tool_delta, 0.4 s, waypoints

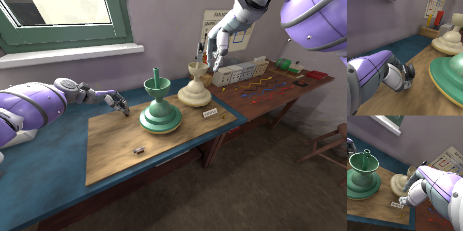R 126 128 381, 0 100 0, -26 0 97, 9, tips 15 30 124, 15 64 125, 6 44 74, -10 40 66. L -247 357 456, 61 79 -8, -12 0 -99, 9, tips 15 -30 124, 15 -64 125, 7 -43 68, -10 -40 61. Base. Camera 421, 0 67 74, 100 0 0

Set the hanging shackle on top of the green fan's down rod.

R500500500500500500501t500499501i500501500m500500500r500500500 L565503454502500498491t502481494i503518494m500500496r500499497 B500500500
